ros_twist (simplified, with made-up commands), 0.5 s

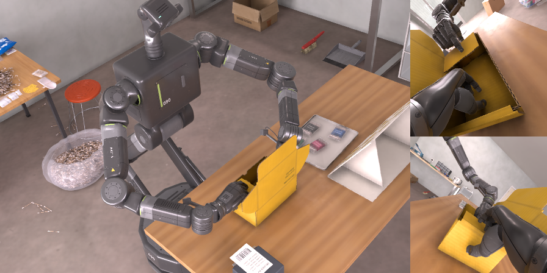R 488 -87 78, -4 63 -78, -5 78 63, 44, tips 17 4 124, 15 83 125, 6 44 72, -10 40 64, -21 40 57. L 504 53 18, 0 -1 -100, -10 100 -1, 11, tips 15 -27 125, 15 -64 125, 6 -44 74, -10 -40 66, -21 -39 60. Base. Camera 1311 -856 1381, -59 46 -66, 69 71 -11

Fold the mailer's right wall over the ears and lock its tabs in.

right_twist: {linear: {x: 0.001, y: -0.011, z: 0.008}, angular: {x: -0.17, y: -0.02, z: -0.01}}
right_gripper: {position: 0.021}
right_thumb: {thumb_x: -0.002, thumb_y: 0.007, thumb_z: 0.000}
right_index: {index_x: -0.001, index_y: -0.011, index_z: 0.000}
right_middle: {middle_x: 0.000, middle_y: 0.000, middle_z: 0.000}
right_ring: {ring_x: 0.000, ring_y: 0.000, ring_z: 0.000}
right_little: {little_x: 0.000, little_y: 0.000, little_z: 0.000}
left_twist: {linear: {x: 0.000, y: 0.001, z: 0.000}, angular: {x: 0.00, y: 0.00, z: 0.00}}
left_gripper: {position: 0.009}
left_thumb: {thumb_x: 0.001, thumb_y: -0.006, thumb_z: -0.001}
left_index: {index_x: 0.000, index_y: 0.000, index_z: 0.000}
left_middle: {middle_x: 0.000, middle_y: 0.000, middle_z: 0.000}
left_ring: {ring_x: 0.000, ring_y: 0.000, ring_z: 0.000}
left_little: {little_x: 0.000, little_y: 0.000, little_z: 0.000}
cmd_vel: {linear: {x: 0.000, y: 0.000}, angular: {z: 0.000}}
